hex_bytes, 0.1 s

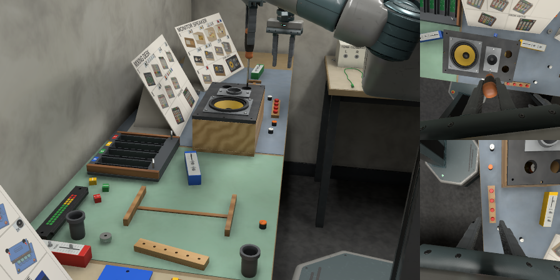R 281 488 1749, 0 100 0, -94 0 35, 46. L 136 353 1554, 0 100 0, -11 0 99, 29. Base. Camera 1451, 0 42 91, 100 -1 0

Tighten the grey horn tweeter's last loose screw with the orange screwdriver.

800800800800800800A397FA8007FA80380C57BFFF800800800
